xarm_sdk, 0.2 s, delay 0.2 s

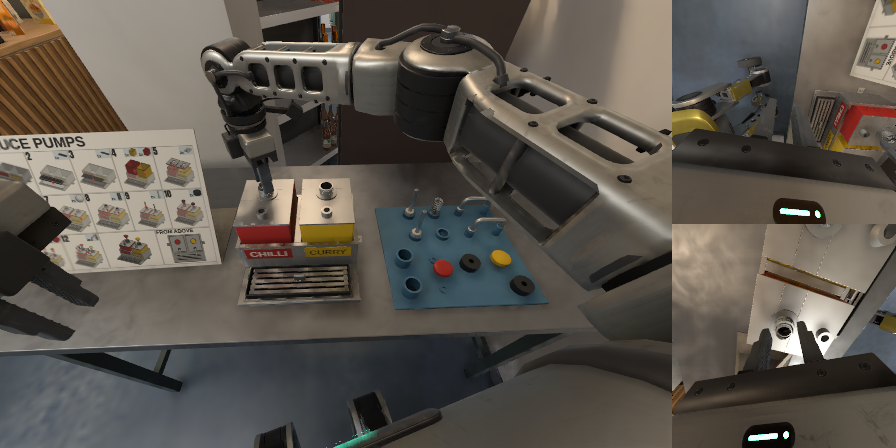R 545 2 942, 0 0 -100, -96 -27 0, 36. L 280 200 1031, 0 0 -100, 92 -38 0, 22. Base. Head -17 49. Camera 115 -23 1268, 63 -19 -75, -29 -96 0
right.set_servo_cartesian([545.1, 1.9, 941.8, 179.8, -0.1, -74.6])
right.set_gripper_position(277)
left.set_servo_cartesian([280.1, 199.6, 1031.2, -180.0, 0.1, 67.4])
left.set_gripper_position(171)
base.move(0.0, 0.0, 0.0)
head.move(-17.1, 48.7)

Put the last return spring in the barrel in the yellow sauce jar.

right.set_servo_cartesian([544.9, 0.9, 945.8, 179.8, -0.1, -74.6])
right.set_gripper_position(308)
